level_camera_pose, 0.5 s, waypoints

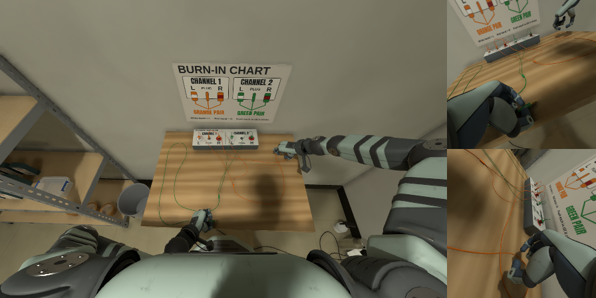R 270 686 403, 8 99 12, -85 0 53, 10, tips 15 23 90, 14 56 92, 6 36 62, -9 34 56. L -47 726 127, 50 86 5, 9 0 -100, 1, tips 15 -28 90, 15 -48 91, 5 -36 62, -8 -34 56. Base. Head 0 57. Camera 724, 0 84 54, 100 0 0
R568672351508599512415500553010t500500500i500500500m500500500r500500500 L488681282550586505509500400001t500500500i500500500m500500500r500500500 B500500500 E500500

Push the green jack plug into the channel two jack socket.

R568671351508599512415500553011 L488682281550587505509500400000t500497499i501505498m500500498r500500498
